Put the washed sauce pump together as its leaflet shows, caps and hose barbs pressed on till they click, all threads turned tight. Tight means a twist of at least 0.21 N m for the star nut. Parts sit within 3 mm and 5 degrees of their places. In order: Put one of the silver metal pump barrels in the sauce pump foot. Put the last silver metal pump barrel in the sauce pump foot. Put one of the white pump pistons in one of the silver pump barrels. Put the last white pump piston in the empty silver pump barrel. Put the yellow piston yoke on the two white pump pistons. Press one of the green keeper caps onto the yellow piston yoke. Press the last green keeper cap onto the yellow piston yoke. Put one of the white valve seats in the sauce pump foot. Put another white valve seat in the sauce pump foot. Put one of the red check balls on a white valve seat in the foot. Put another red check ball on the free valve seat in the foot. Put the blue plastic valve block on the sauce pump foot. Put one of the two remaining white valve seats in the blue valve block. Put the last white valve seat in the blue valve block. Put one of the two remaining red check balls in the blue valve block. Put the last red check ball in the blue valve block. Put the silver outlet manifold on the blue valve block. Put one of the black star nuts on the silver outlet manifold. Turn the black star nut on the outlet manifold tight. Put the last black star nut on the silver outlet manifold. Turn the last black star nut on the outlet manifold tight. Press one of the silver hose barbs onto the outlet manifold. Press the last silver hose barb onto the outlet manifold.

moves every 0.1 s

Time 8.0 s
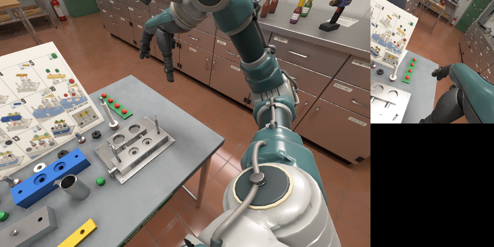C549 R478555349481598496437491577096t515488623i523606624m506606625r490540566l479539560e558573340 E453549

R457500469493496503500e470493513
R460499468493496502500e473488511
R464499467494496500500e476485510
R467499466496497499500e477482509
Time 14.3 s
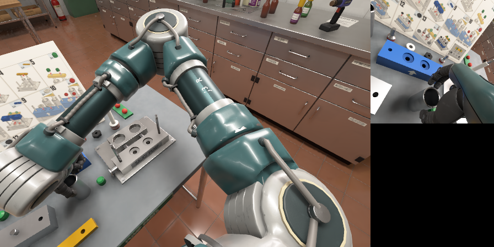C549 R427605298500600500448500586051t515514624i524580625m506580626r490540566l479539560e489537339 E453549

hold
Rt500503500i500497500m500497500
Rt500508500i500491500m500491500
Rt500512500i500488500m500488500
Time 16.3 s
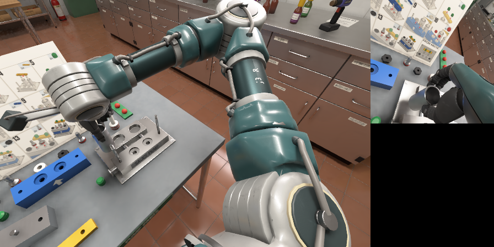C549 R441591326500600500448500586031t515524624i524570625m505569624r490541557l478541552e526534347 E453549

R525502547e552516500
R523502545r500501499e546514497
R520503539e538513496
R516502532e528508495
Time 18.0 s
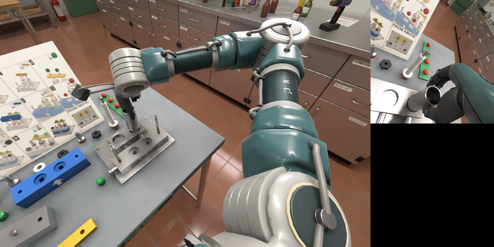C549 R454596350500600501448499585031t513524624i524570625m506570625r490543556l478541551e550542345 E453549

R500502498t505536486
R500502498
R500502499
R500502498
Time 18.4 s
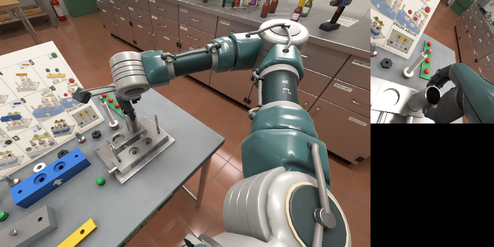C549 R454597350500600501448499585031t513524624i524570625m506570625r490543556l478541551e549543345 E453549

R500502499t506536486m500481493
R500502498
R500502499
R500503498
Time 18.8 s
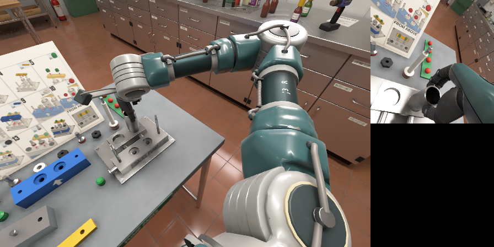C549 R454599350500600501448499585031t514524624i524570625m506570625r490543556l478541551e549543345 E453549

R500504499
R500504498
R500503499
R500503498
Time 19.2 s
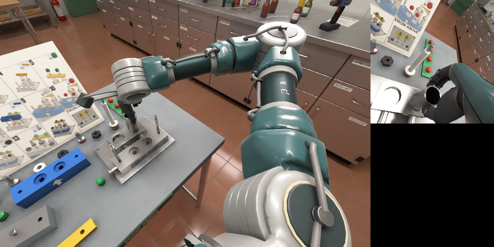C549 R454601350500600501448499585031t514524624i524570625m506569625r490543556l478541551e549544345 E453549

R500503499
R500502498
hold
R500502499t505537485m500482493
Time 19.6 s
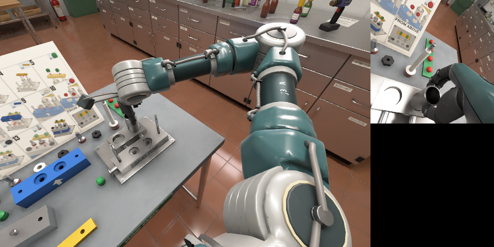C549 R454602350500600501448499585031t515523624i524570625m506569625r490543556l478541551e549544346 E453549

hold
R500499499
hold
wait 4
Rt503520495i498489498m499491497
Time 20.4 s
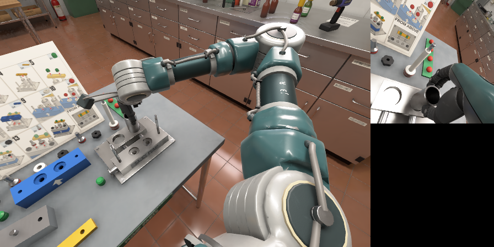C549 R454601350500600501448499585031t515523624i524570625m507569625r490543556l478541551e549544345 E453549

Rt499500500i500499500m500499500
Rt500499500i500501500m500501500
Rt500499500i500502500m501502500
Rt500499500i500502500m501502500
Rt500498500i500503500m500503500
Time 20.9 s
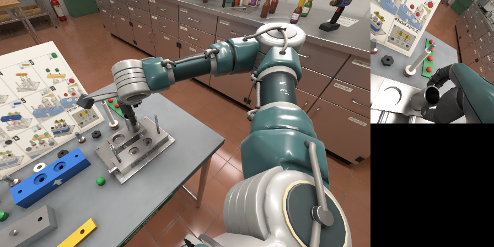C549 R454601350500600501448499585037t515520624i524573625m507572625r490543556l478541551e549544345 E453549

Rt500492500i500508500m500509500r500499504l500499502
Rt500493500i499506500m500507500l500498505
Rt500496500i499503500m500504500r500498507
hold
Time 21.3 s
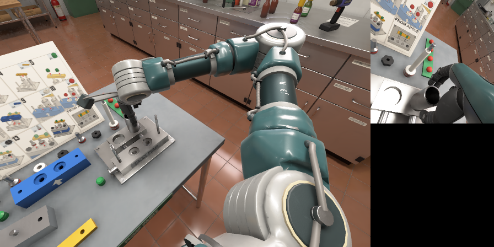C549 R454601350500600501448499585050t515514625i524579625m507579625r490541560l478540555e549544345 E453549

R500495498t500501500r500501503l500500502
R500486498r500500502
R495476495t500498500i500503500m500502500r500500502l501500502
R487470489
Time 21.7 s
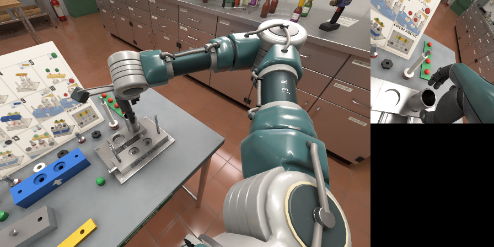C549 R453595349500600501448499586051t515514625i524580625m507580625r490541565l478539558e548543345 E453549

R474475479r500500502l501500502
R463488471r500499501e456485506
R456499466e444486504
R454502465e442488501
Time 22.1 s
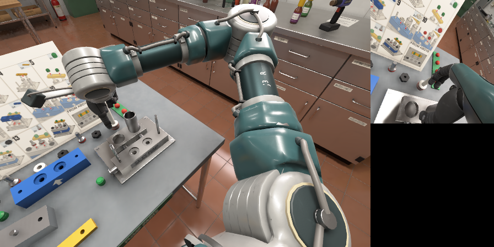C549 R440591340500600501448499586054t515512624i524581625m507581625r490540566l479539559e532537347 E453549

R454502464499500500500e441492497
R454502465e443495494
R454502464e443497490
R454502464e444498486
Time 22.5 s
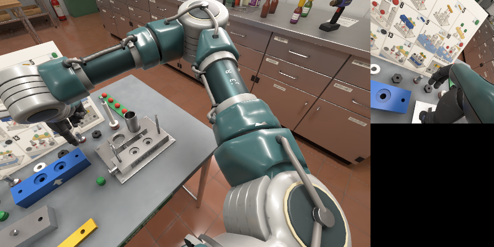C549 R420592325500600501448499586054t515512624i524581625m507581625r490540566l479539559e508534345 E453549

R455502464500500500500e445499482
R455502465e448500479
R455502465499500500500e450502476
R454502465e452503473
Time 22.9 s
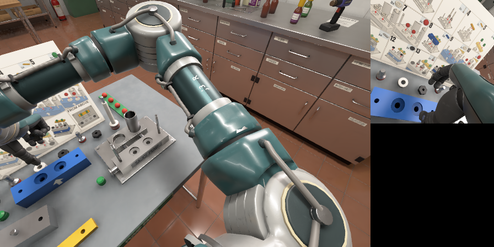C549 R401593311501600500449500586054t515512624i524581625m507581625r490540566l479539559e486533337 E453549

R455502465e453505470
R455502465e455506467
R456503465500499500500e458508465
R457502467
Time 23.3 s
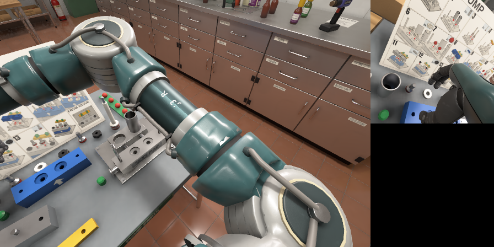C549 R383594298501600500448500585054t515512624i524581625m507581625r490540566l479539559e468535324 E453549

R461502470e467518467
R468502475e471526471
R476502481e480524478
R483501487
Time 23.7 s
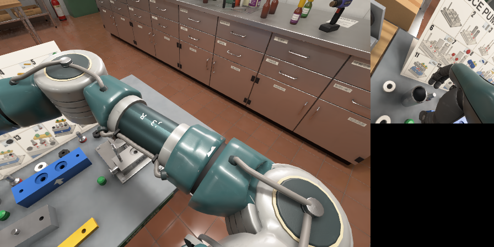C549 R370594289501600500448500585054t515512624i524581625m507581625r490540566l479539559e456543312 E453549

R491500492
R497500496
hold
R501500500499500500500
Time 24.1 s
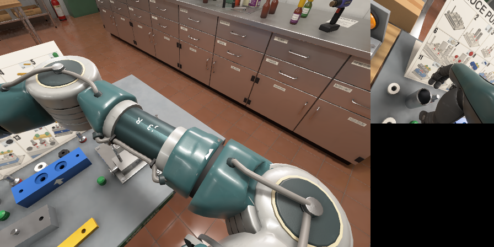C549 R369595287500600501448500585054t515512624i524581625m507581625r490540566l479539559e454544309 E453549

hold
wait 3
R501499500
R501499501
hold
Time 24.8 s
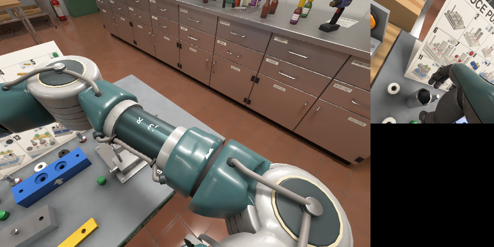C549 R369595288500600500448501585054t515512624i524581625m507581625r490540566l479539559e454544309 E453549

hold
hold
R498506502t500503500i500499500m499499500
R496513505t500508500i500497500m499496500r500500498l500500499
R497519505t500502500i500499500m500499500r499500500l500499500e498517500
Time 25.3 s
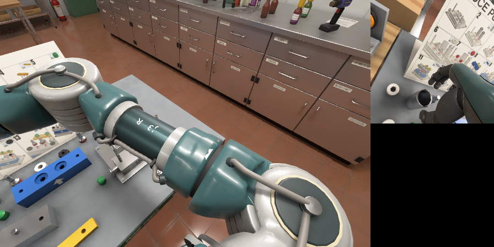C549 R368597289501600500448501585050t515515625i524580625m506580625r490540565l479539559e454546309 E453549

R500520502t500499500i500499500r500500501e498523501
R501519500l500500501
R501515499
R501508499
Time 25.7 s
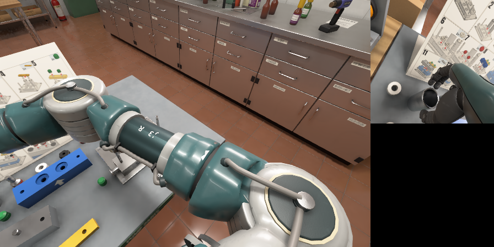C549 R367605290501600500448501585050t515515625i524580625m506580625r490540566l479539560e454554310 E453548

hold
hold
Rt500503500i500497500m500497500
Rt500509500i500492500m500491500
Rt500512500i500488500m500488500
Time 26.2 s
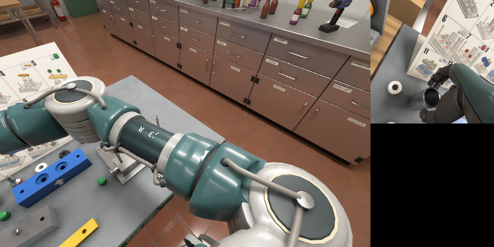C549 R367606290500600500447501585044t515517625i524576626m507576625r490540566l479539560e454554310 E453549

Rt500512500i500488500m500488500
Rt500502499i500500499m500500499r500500499
Rt502518495i499495498m499496497r500500498l500500498
Rt504533489i498488496m499490495r500500497l501500497
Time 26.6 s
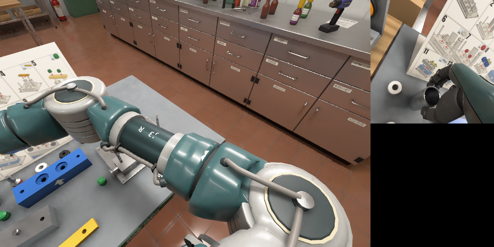C549 R367606290500600500448501585035t515520625i524571625m507570625r490540566l479539560e454554310 E453549

Rt504536486i498482495m499485494r500500497
R501498499m500484494r500500497l501501497
R501490499t504536486i497478494m500481493r500500497
R503480501r500500497l500500498
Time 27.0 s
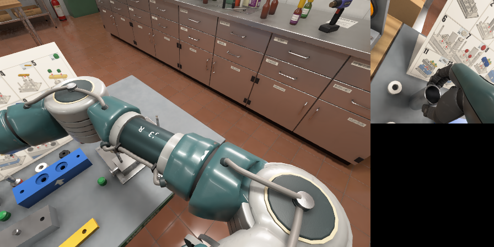C549 R368606290501600500448501585031t515525624i524572625m506571625r490540562l479540556e454554310 E453549

R511469506r500500497l500500498
R521463512
R532466520t503537485r500501497l500501498e523481529
R540475526501500500500e532485536
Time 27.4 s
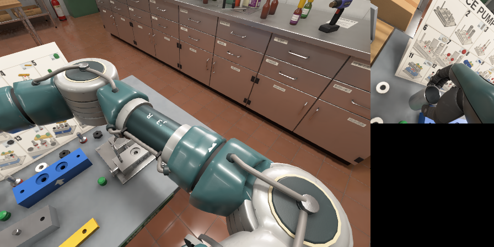C549 R375592294500600500448500585031t515524624i523571625m506570625r491540559l479540553e460547317 E453548

R546487529e537494539
R548493530r499501499l500501498e540498538
R548498530e543500536
R548499530e545501533
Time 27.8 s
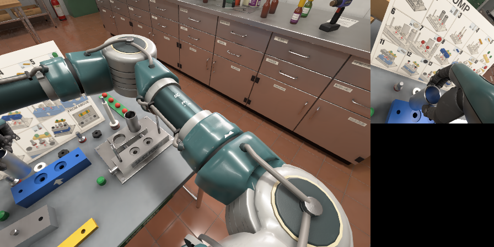C549 R393588306500600500448500585031t515524624i523571625m506570625r490541557l478541551e476544332 E453549

R547499530500500500500r500501499e547503530
R547499530e550501527
R547499530
R548498529
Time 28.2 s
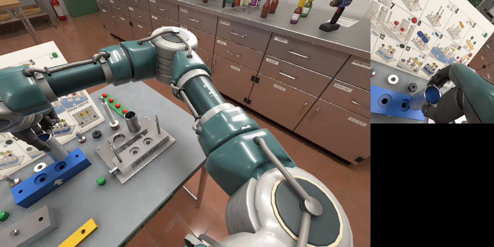C549 R412588319500600500448500585031t515524624i523571625m506570625r490542556l478542551e496545343 E453549

R548499529
R547500529
R545502528501500500500e556503508
R542504526e554502504
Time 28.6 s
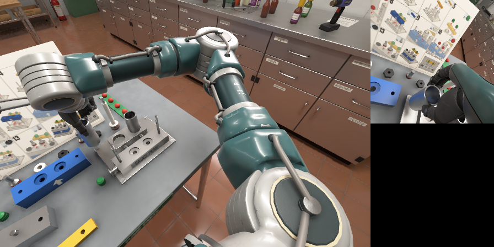C549 R431589330500600500448500585031t515524624i523571625m506570625r490542556l478542551e518547349 E453549

R535507522
R527510517
R517512510
R509511505
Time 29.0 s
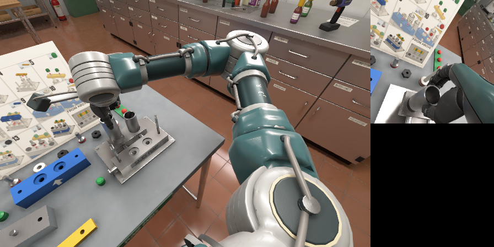C549 R443593338500600500448500585031t515524624i523571625m506570625r490542556l478542551e533549349 E453549

R503507500
hold
hold
R500498499
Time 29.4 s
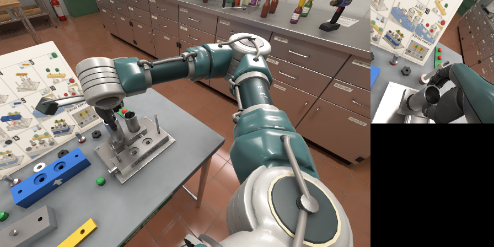C549 R444595339500600500448500585031t515524624i523571625m506570625r490542556l478542551e535551349 E453549

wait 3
R499498498
Rt502536485r500501500
hold
hold
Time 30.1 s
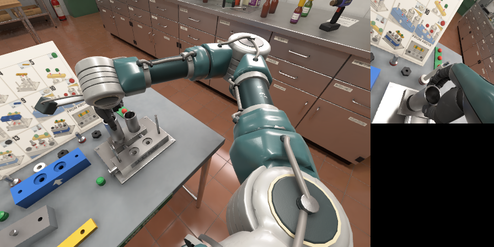C549 R443595339500600500448500585031t514524624i523571625m506570625r490543556l478542551e534550349 E453549

hold
R500501498
R500502498501501501500
R500503498
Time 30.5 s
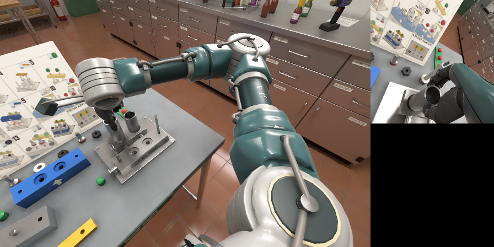C549 R443596338500600500448500585031t513524624i523571625m506570625r490543556l478542551e534551349 E453549

R500503498t505537485
R500503498500500501500
R500502498
R500501498
